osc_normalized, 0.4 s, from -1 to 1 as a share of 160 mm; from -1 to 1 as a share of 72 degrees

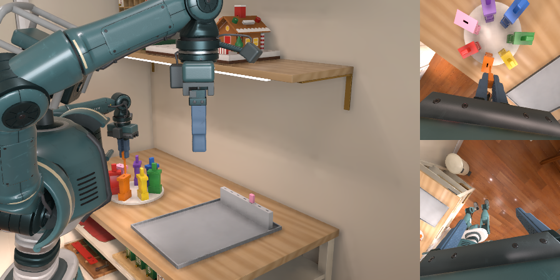R 388 -283 540, 0 0 -100, 0 -100 0, 110. L 77 639 200, 0 0 -100, 92 -38 0, 11. Base. Camera 402 -987 737, 0 96 -28, 100 -1 -1

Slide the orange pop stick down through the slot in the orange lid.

[0.000, 0.000, 0.000, 0.000, 0.000, 0.000, -1.00, -0.035, 0.012, -0.007, -0.001, -0.001, -0.007, 1.00, 0.000, 0.000, 0.000]
